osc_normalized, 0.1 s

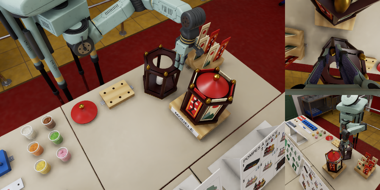R 700 202 215, 0 0 -100, -14 -99 0, 17. Base. Camera 929 -416 902, -32 44 -84, 79 61 2

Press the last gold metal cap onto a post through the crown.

[0.000, 0.000, 0.000, 0.000, 0.000, 0.000, 1.00, 0.000, 0.000, 0.000]
